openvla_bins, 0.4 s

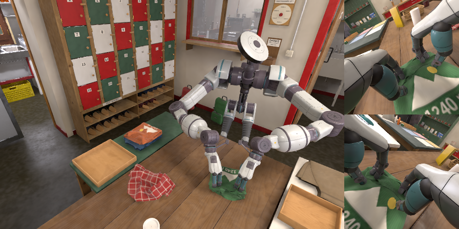R 250 376 1087, 12 89 44, -9 45 -89, 20, tips 21 38 153, 30 78 154, 5 79 154. L 366 386 1065, -16 84 51, 47 -39 79, 20, tips 21 -38 153, 30 -79 154, 6 -78 154. Base. Camera 902, 2 -86 -51

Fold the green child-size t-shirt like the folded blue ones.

128 130 124 128 128 128 146 128 110 127 127 145 127 129 145 128 126 130 125 128 128 128 142 128 145 128 128 112 128 128 111 127 128 128 128
